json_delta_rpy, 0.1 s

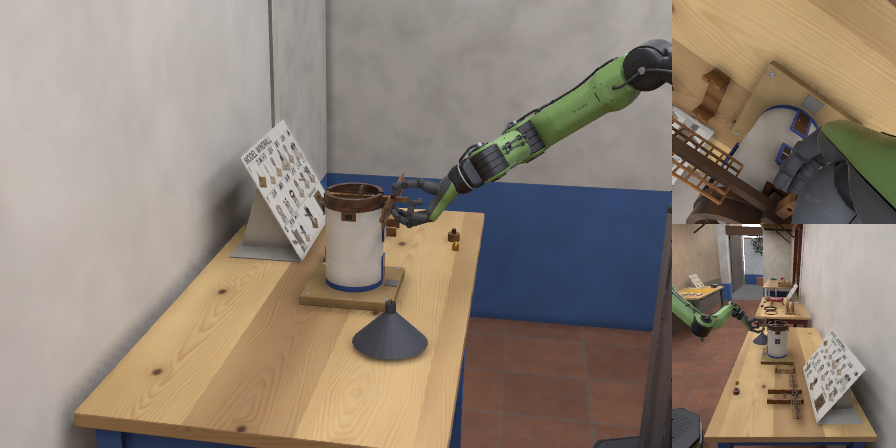R 435 -583 1029, 40 -92 3, 2 -2 -100, 41, tips 15 19 125, 24 74 125, 7 75 125, -10 41 66. Base. Camera 2041 408 1643, -76 -55 -34, -58 81 0

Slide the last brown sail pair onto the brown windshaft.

{"arm": {"position": {"x": -2.6, "y": 5.6, "z": -0.6}}}
